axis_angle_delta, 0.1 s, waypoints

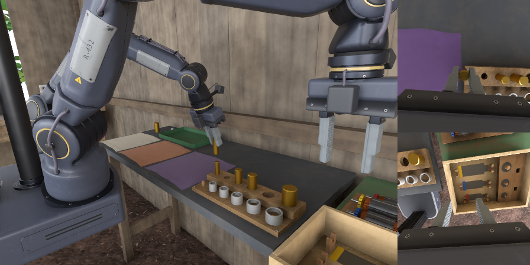R 359 -623 214, 0 0 -100, 0 -100 0, 47. L 467 -203 130, 34 0 -94, 0 -100 0, 18. Base. Camera -17 -752 359, 58 77 -26, 79 -62 -6

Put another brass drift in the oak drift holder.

right position: 0.0 0.0 0.0; rotation: -0.22 -0.97 -0.11 0.7
left position: -1.1 -3.8 0.0; rotation: -0.70 0.70 -0.17 0.2; gripper: 1.4
